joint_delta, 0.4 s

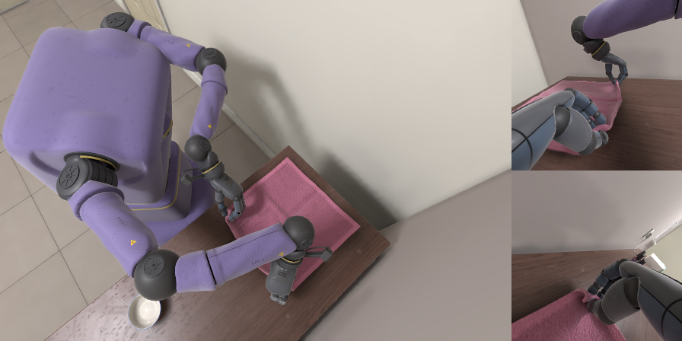R joints 124 48 -115 73 76 -111 133, 604 -501 29, -3 -5 -100, -43 -90 6, 2, tips 16 33 104, 26 51 106, 7 51 106. L joints 104 -18 -91 83 40 -56 110, 466 -308 40, -12 -60 -79, -95 30 -9, 9, tips 17 -28 106, 26 -53 107, 7 -53 107. Torso joints 139. Camera 564 -497 776, -2 40 -92, 100 -3 -4

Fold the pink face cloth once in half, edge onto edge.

R500511499503494504494523t501486501i500511501m500511501 L499508497526493487507516t500510500i500492500m500492500
